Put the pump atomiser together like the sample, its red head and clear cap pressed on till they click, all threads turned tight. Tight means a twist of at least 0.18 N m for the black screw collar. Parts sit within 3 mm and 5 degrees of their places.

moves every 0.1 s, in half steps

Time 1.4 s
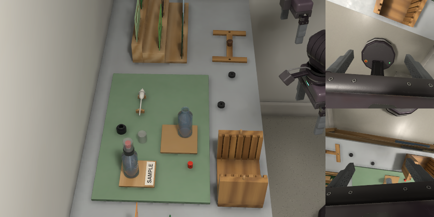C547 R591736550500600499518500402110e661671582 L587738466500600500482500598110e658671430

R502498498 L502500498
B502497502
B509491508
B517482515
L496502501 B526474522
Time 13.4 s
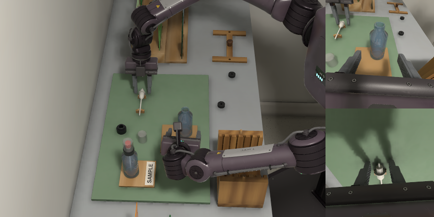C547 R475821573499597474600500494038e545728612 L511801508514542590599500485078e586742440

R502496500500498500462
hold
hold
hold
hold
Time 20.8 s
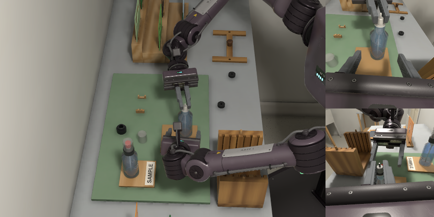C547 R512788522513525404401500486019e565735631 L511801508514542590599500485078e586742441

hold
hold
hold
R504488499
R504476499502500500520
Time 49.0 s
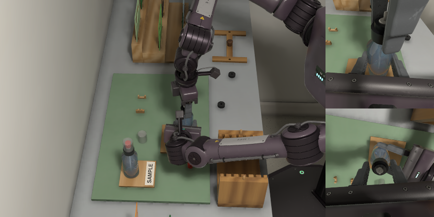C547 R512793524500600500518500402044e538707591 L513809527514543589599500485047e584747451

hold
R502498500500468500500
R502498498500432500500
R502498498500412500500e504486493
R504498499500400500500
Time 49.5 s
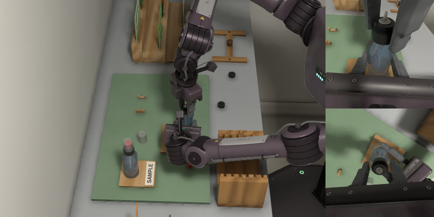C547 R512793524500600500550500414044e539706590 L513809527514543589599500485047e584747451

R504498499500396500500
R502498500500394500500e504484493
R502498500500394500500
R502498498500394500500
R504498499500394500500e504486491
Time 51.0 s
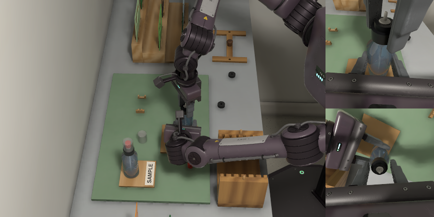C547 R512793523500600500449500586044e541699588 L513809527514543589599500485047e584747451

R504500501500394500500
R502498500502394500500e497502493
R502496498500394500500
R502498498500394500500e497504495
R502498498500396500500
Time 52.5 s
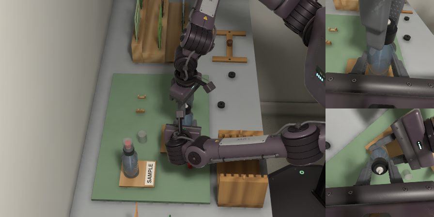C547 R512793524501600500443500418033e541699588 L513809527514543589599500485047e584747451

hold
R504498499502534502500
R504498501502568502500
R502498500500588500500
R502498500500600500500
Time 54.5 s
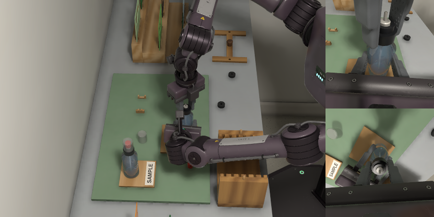C547 R512794524500600500587500549033e539706590 L513809527514543589599500485047e584747451

R504498499500606500500e497504495
R502498500500606500500e500490490
R502498500500606500500
R504498499500606500500e495508495
R504498501500606500500e500496492
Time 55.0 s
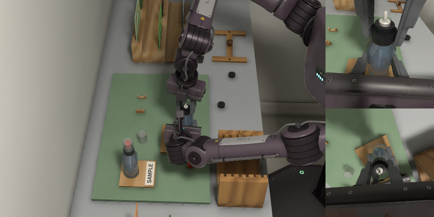C547 R512794523500600500592500460033e539706591 L513809527514543589599500485047e584747451

R502498500500606500500e500494492
R502498498500604500500
R504498501500592500500
R502498500500578500500e497508497
R502498500500548500500
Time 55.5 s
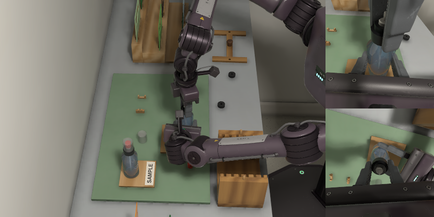C547 R512794524500600500522500403033e538707591 L513809527515543589599500484047e583747451

R502498498502518502500 L502496498502496500500
hold
R502498500500502500500
hold
R502498500500502500500
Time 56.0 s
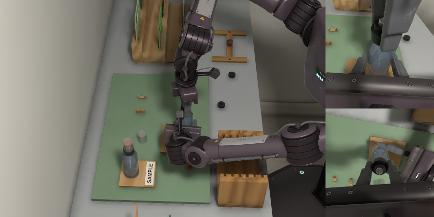C547 R512794524500600500519500402032e538707591 L513809527514542589599500485047e584747451

R504498501500508500500
R504498499500516500500
R502498498500520500500
R502498500500518500500
R502498500500514500500 L502498498
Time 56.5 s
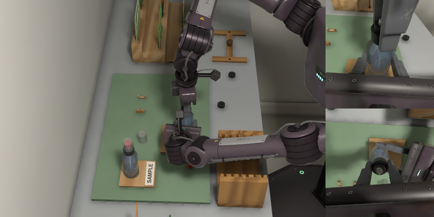C547 R513794523500600500508500400032e538708591 L513809527515542589599499483047e583748451

hold
hold
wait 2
R502498500500504500516 L500498498500496502525
hold
hold
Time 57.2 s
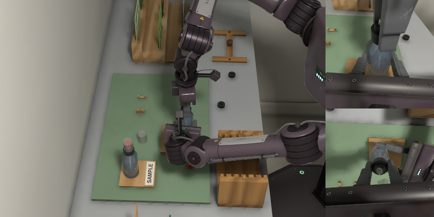C547 R513794523500600499506499400032e538708591 L513809527515543589599500483048e583748451

R502498500
hold
hold
R504492499 L504494493
R504482501e504484493 L502488480
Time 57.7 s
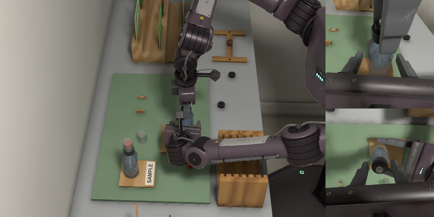C547 R513793524501600500505500400048e538708591 L513809525514543589599500485072e584747450

R502464498500496502490e508474493 L496474452500498500500
R503442495502486502500e515460489 L493456421500496500500
R504444482501464504500e515456479 L492438408500490500500
R503468466499434506500e508466471 L497424413502484500500
R504494454497416505500e497482467 L504418427502480500500
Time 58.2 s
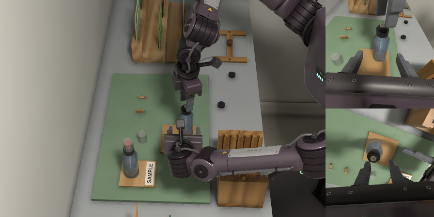C547 R513782518497600499542500409038e542698588 L510793504504542591600500495072e588737434

R505512450497412505500e493492466 L511418443500478500500
R505522448495410505500e487506466 L517418453500478500500
R506528446495408505500 L522418456500476500500
R506532446493408505500 L526420459500476500500
R508536446493410503500 L529422463500478500500
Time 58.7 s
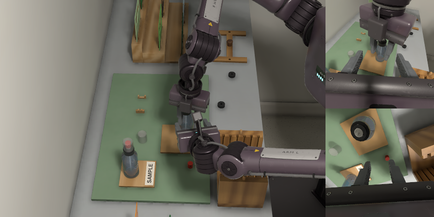C547 R513790503498600491596500474038e539699579 L515771491484542589598500518072e604720414

R506542446491410502500 L534424469500478500500
R505546448492410500500 L537426471500478500500
R508550455492414500500e480536452 L536432477500480500500e562468471
R508554463494424499500 L535444483500482500500e554472479
R505546477496446499500 L525462491500488500500e538484486
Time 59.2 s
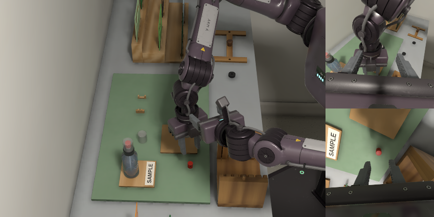C547 R515804491508599487587499550038e535705567 L524753485466542584593501537072e623710403

R503530488496470499500e490522479 L513482497500494500500e516496493
R500514498498486500500e492520492 L504494501500498500500e500500500
hold
hold
R502498500 L504498501
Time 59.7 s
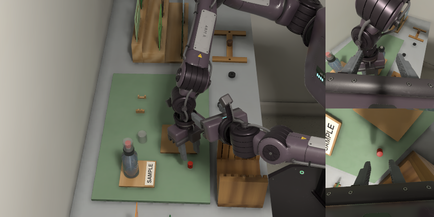C547 R515807490510599487581500558038e533708565 L525752484465542584592500539072e625709402

hold
R504508501
R503524503
R503538503
R502550500
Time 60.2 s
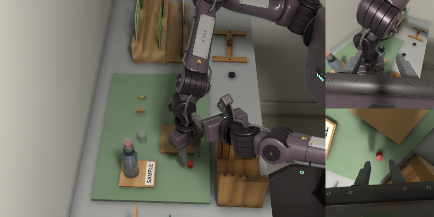C547 R515814490510599487582500558038e533711564 L525752484465542584592500539072e625709402

R502550500
R504536501e491538496
R502520502498502502500e493528503
R502508502e498510502
R502500502500500500500e499504494
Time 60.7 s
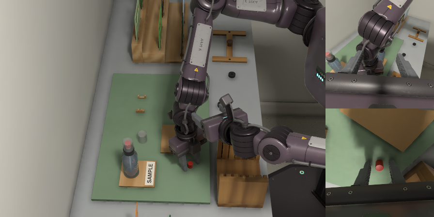C547 R515821490509599486582500557038e531718564 L525752484465542584592500538072e625709402

hold
hold
R502498500500500500462
hold
hold
hold
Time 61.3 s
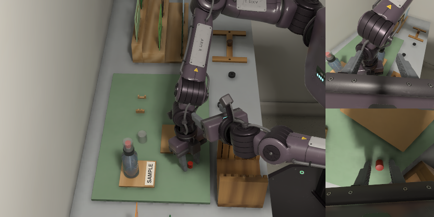C547 R515821490510599486582500557037e531718563 L525752484465542584592500538072e625709402

hold
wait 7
R502498502
hold
hold
hold
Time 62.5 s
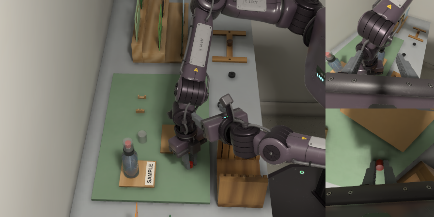C547 R515821490510599486582500557016e531718564 L525752484465542584592500538072e625709402

R502482502
R501460504500498500500
R499428522500492500500
R501402543500486500500
R498392563500480500500
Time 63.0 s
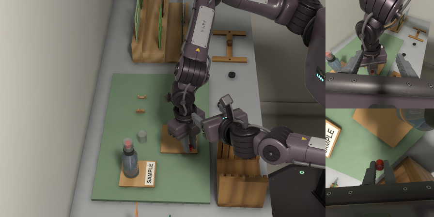C547 R515806495510599486579500562016e533710571 L525752484465542584592500538072e625709402

R498396575500478500500e530444560
R496402583502476500500
R495406585502474498500
R497416579502476498500
R497432569500480500500
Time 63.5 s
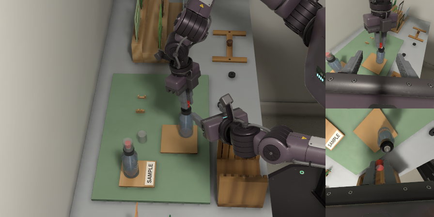C547 R513778518513599489561501579016e542698589 L525752484465542584592500538072e625709402

R498458547500486500500
R501482525502490498500
R500494508
hold
hold
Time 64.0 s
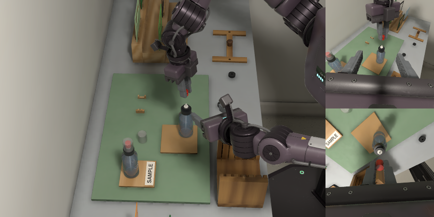C547 R512774523514599491556500583016e545696592 L525752484465542584592500538072e625709402

hold
R506510501
R506524501
R504528501e494506499
R504528501
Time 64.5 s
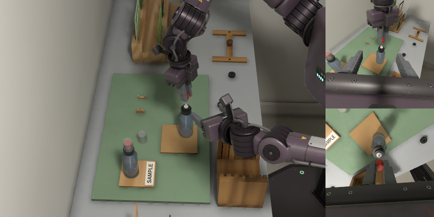C547 R513779524514599491556500583016e544697593 L525752484465542584592500539072e625709402

R504524501
R502520500
R502514500
R502510500
R502508500
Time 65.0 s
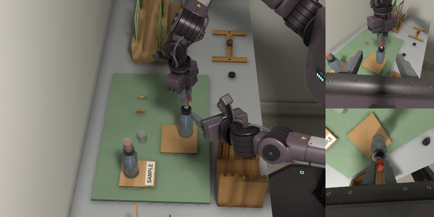C547 R513784524514599490556500583016e543699593 L525752484465542584592500538072e625709402

R502508498
R504508499
hold
R502506500
R502506500500500500500
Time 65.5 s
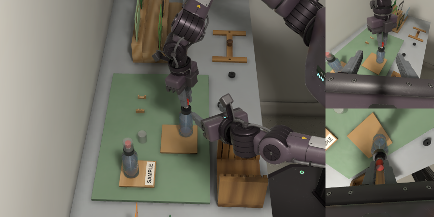C547 R513785524514599490556500583016e543699593 L525752484465542584592500538072e625709402

hold
hold
R504510501
R504516501
R504518501
R504522501
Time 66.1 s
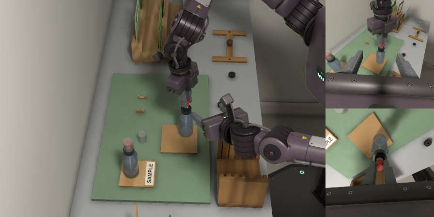C547 R513785523513599490556501583016e543700593 L525752485465542584592500538072e625709402

R504526501
R503528503
R503528503
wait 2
R504510501
R504502501500500500517
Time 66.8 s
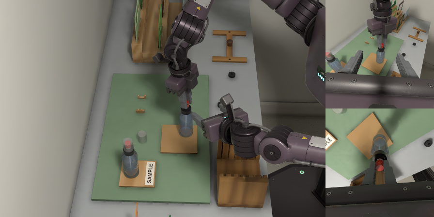C547 R513787524514599490556501583016e542701593 L525752484465542584592500538072e625709402

R504500501500500500500
hold
hold
hold
hold
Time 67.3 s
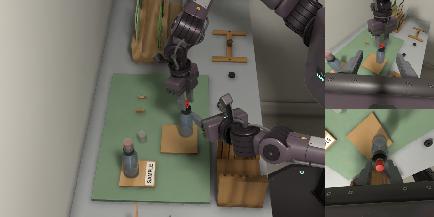C547 R513787524514599490556500583033e542701593 L525752484465542584592500538072e625709402

R502496500
R502482500
R497470497502502500520
R467470491503508505500
R432480483507516508500e490482443
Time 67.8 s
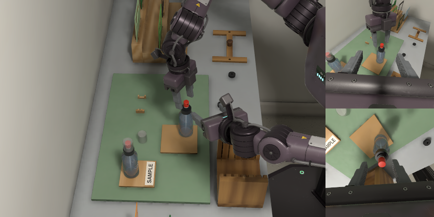C547 R510782523512599491559501581053e543699591 L525752485465542584592500538072e625709402

R410512480508522510500e480496426
R402546480508524510500e471518420
R404566489508522510500
R411572495508520510500e465558429
R429574498507516508500
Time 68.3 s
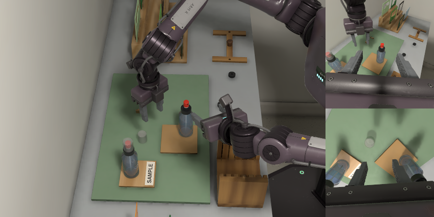C547 R486792519503600497573500569053e535705571 L525752484465542584592500539072e625709402

R451570501505512505500
R473548502503508505500e486546472
R493526503501504504500e489534487
R502510502
hold
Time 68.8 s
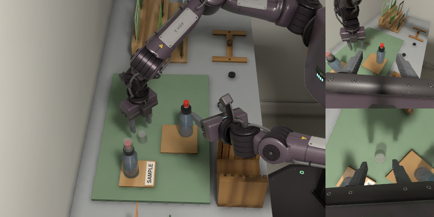C547 R476805519500600500578500562053e532714566 L525752484465542584592500539072e625709402

hold
hold
R502514500
R504532501
R504546501
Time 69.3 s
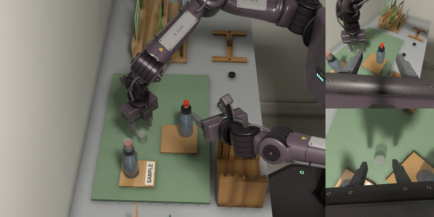C547 R476810518500600500578500562053e531716566 L525752484465542584592500538072e625709402

R504552501e490544488
R504544501e492540488
R504530501e496526489
R504514501500500500500
hold
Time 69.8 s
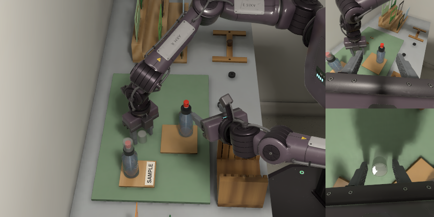C547 R476820519500600500578500562053e530723565 L525752484465542584592500538072e625709402

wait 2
R502498500500500500460
R502498500500500500460
R502498500500500500460
hold
R504498501500500500460
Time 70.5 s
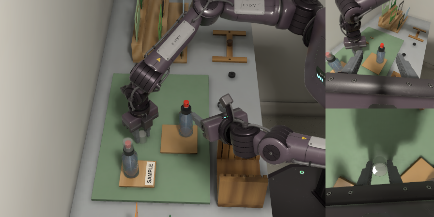C547 R476819518500600500578500562030e530723565 L525752484465542584592500538072e625709402

hold
hold
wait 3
R502484500
R506466499500496502500
R522436495500476500500
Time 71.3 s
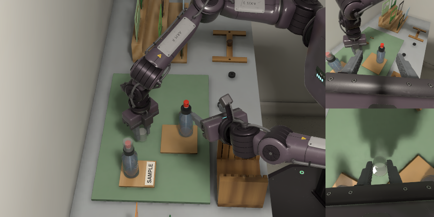C547 R477814518500600500576500565030e530721566 L525752484465542584592500538072e625709402

R540414495500456500500
R557404494500442500500
R570408497502434500500
R575414502502430498500
R578416507500426498500e528444533
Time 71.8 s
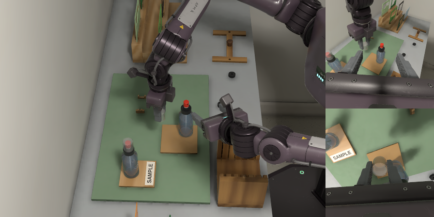C547 R494789517499600500525500597030e536705576 L525752484465542584592500538072e625709402

R579418515500422498500e533446538
R579422522500422498500e539444537
R570436524500428498500e540448531
R556450525500438498500e535462526
R533472518502460498500
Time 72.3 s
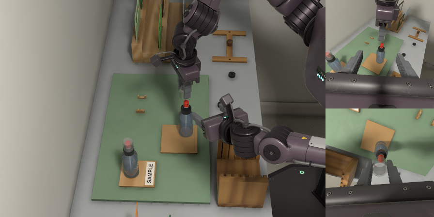C547 R512772523499600500460500592030e547691588 L525752485465542584592500538072e625709402

R514490509500480498500
R505498503500492500500
R504500501500498500500
hold
hold
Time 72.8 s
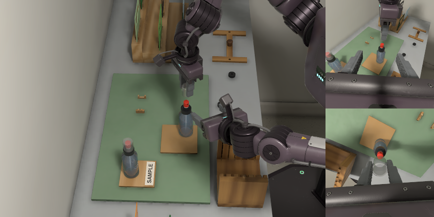C547 R513771524500600500455500589030e548690589 L525752484465542584592500538072e625709402

hold
hold
R500516502
R499534504500500502500
R501542504496500507500
R503538503493500515500
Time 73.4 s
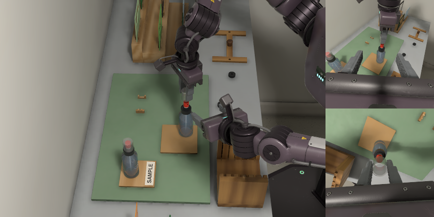C547 R512778524498600499455500589030e546693591 L525752484465542584592500539072e625709402

R507532504492500519500
R508524502490500518500
R506518501493500513500
R504514501496500507500
R502510498
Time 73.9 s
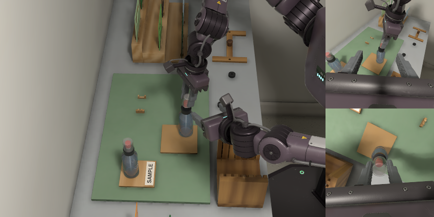C547 R513785525484598492455500589030e547698598 L525752485465542584592500539072e625709402

R502504500
R500500500e491512496
R498500498e488514497
R498500498
R498498498
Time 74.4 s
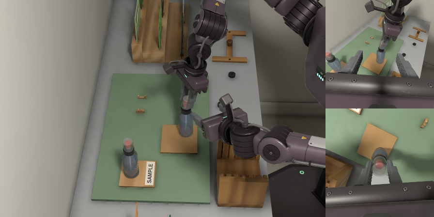C547 R513786524484598492455500589030e545700599 L525752485465542584592500538072e625709402

R498500498504500493500
R500502500508500483500
R500502500510500482500
R502502500510500484500
R504502501507500489500
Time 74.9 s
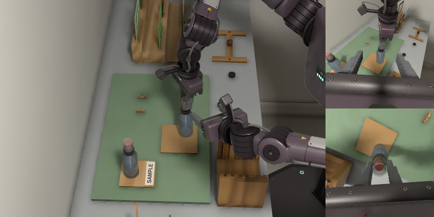C547 R512787524497600499455500589030e543698591 L525752484465542584592500539072e625709402

hold
hold
R504502501500500500500
R502508500
R502510500
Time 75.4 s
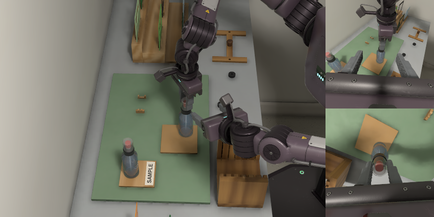C547 R512787524499600500455500589030e542699590 L525752485465542584592500539072e625709402

R502514500
R502518500
R502520500
R502522502
hold
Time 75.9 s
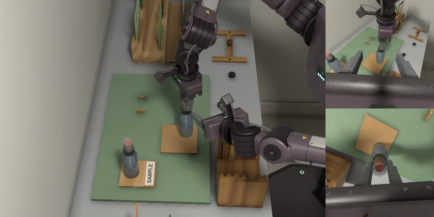C547 R512788524499600500455500589030e542699590 L525752484465542584592500538072e625709402

hold
R502512502
R503502503500500498516
R503500503
hold
hold
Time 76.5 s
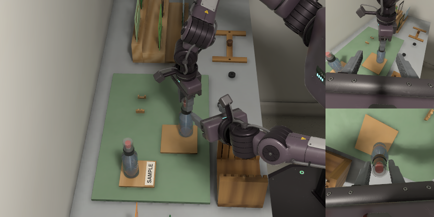C547 R512788524500600500455500589037e542699590 L525752484465542584592500538072e625709402

hold
hold
R502494498
R502476498
R502452500500500500524
